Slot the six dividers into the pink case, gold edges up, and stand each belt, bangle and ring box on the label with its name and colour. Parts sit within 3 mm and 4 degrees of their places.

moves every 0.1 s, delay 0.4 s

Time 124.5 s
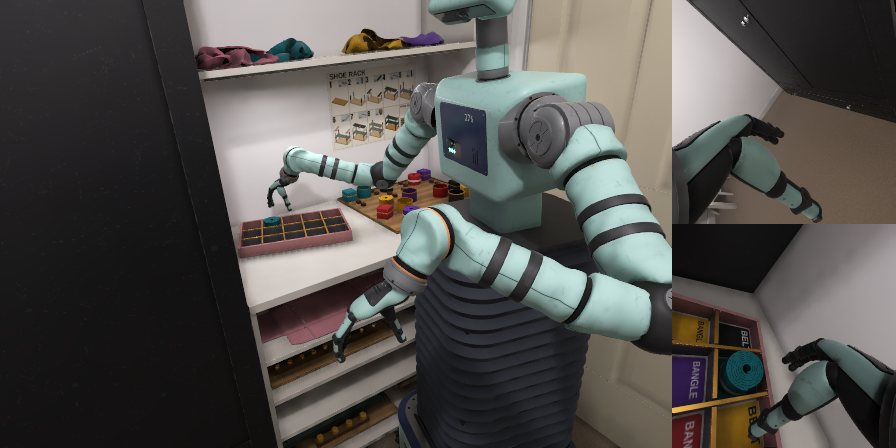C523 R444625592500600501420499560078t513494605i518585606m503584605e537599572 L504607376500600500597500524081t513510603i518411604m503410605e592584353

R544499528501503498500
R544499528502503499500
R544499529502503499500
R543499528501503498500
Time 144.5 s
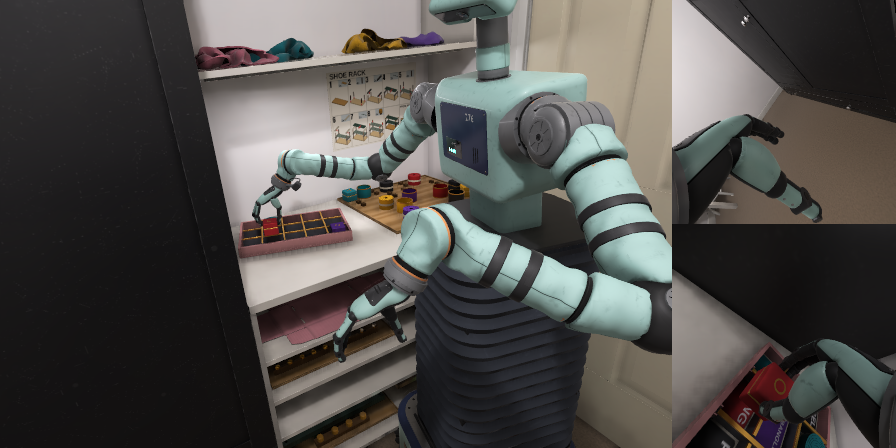C523 R436623548500600500402500483041t513513604i518566605m503566605e528593574 L504607376500600500597500524081t513510603i518411604m503410605e592584353

R501516500
R501510500
R501504500
hold
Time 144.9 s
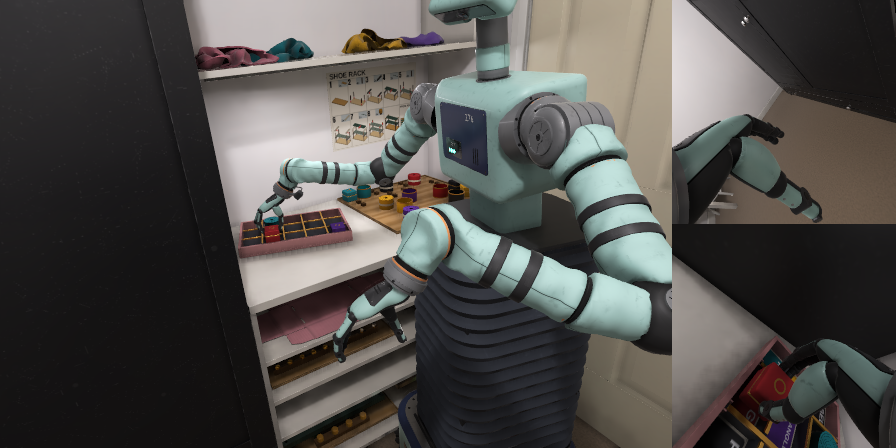C523 R437631548498600502401499483041t514513604i518566605m503566605e530597572 L504607376500600500597500524081t513510603i518411604m503410605e592584353

hold
R501498500t500520496
hold
hold
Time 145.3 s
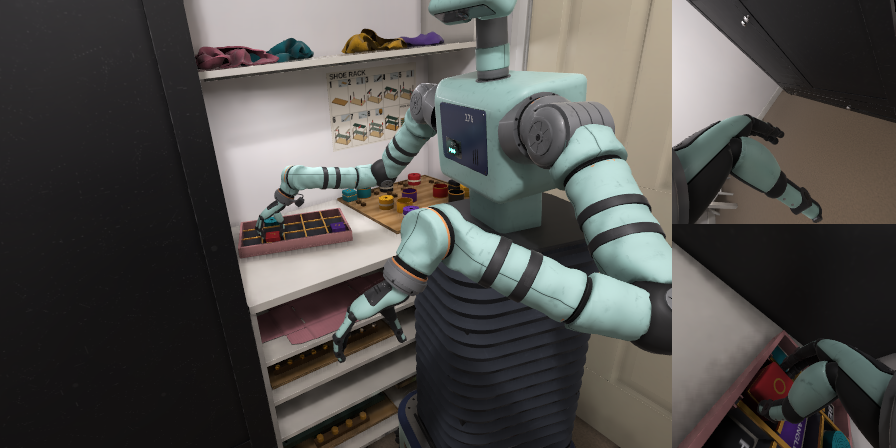C523 R437634548498600502401499483040t515513604i518566605m503566605e531598571 L504607376500600500597500524081t513510603i518411604m503410605e592584353

R501498500
hold
R502498500
hold
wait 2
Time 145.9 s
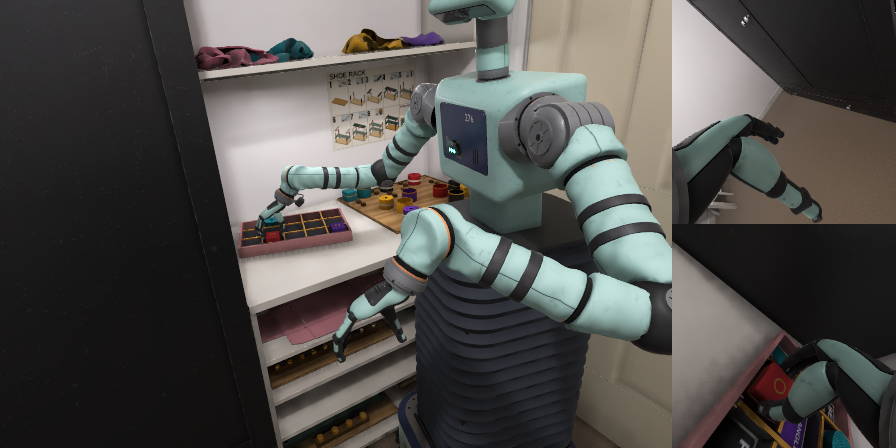C523 R437634548498600502401499483040t514513604i518566605m503566605e531598571 L504607376500600500597500524081t513510603i518411604m503410605e592584353

R500498500t500510498i500493499m500497499
Rt501500500i500499500m500499500
R500499500t500499500i500501500m500501500
Rt500499500i500502500m500502500
Rt500499500i500503500m500503500
R501497501t500498500i500503500m500503500
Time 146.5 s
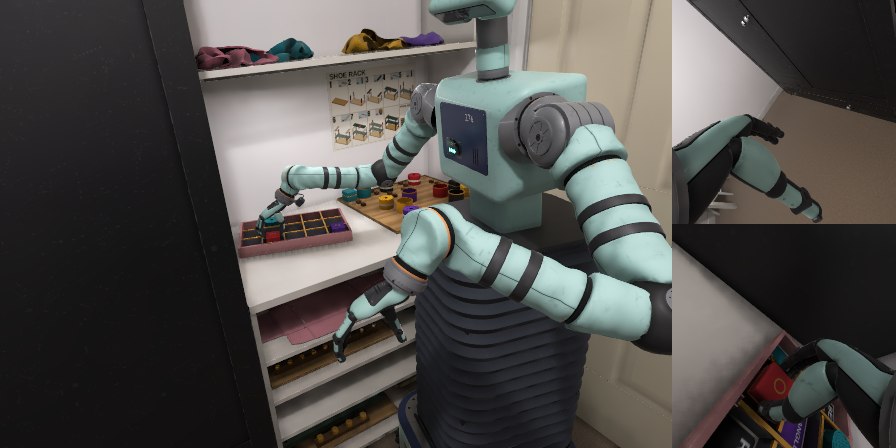C523 R437634548498600502401499483041t514512604i518566605m503566605e531598571 L504607376500600500597500524081t513510603i518411604m503410605e592584353

R502490501t499492500i500508500m500508500
R506482502t499488500i500512500m500512500
R520478507500499500500t499490500i500510500m500510500
R534479513t499494500i500505500
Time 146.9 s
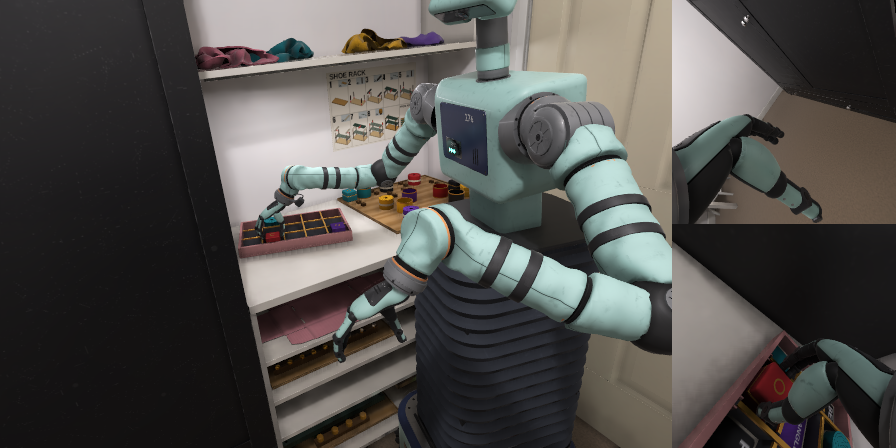C523 R437634548498600502401499483047t515510604i518569605m503569605e531597571 L504607376500600500597500524081t513510603i518411604m503410605e592584353

R545486517499498500500
R550494518499497499500
R551498519500497499500e548495518
R552499519500497499500e551494515
